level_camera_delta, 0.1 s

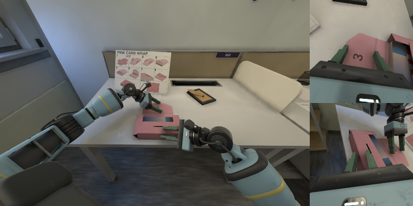R 43 386 281, -81 42 42, 20 -47 86, 27. L 27 411 494, 81 58 6, 9 -1 -100, 76. Base. Camera 1179, 0 61 79, 100 0 0

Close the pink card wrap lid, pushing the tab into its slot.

R501504501500501499499 L500501501500500500499 B500500500
